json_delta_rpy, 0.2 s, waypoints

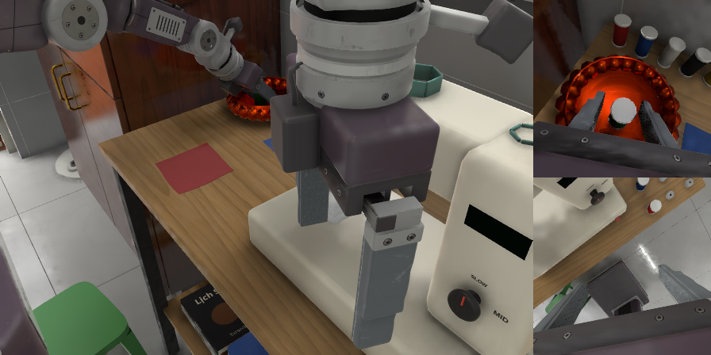R 359 -297 273, 0 0 -100, -38 -93 0, 110. L 739 338 34, 66 14 -74, 21 -98 0, 54. Camera 180 -468 536, 45 66 -60, 81 -59 -4

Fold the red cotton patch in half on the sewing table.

{"right": {"position": {"x": 0.3, "y": 0.2, "z": -0.1}}, "left": {"position": {"x": -7.8, "y": -2.4, "z": 22.6}, "rotation": {"roll": 0.1, "pitch": 0.4, "yaw": 0.0}}}
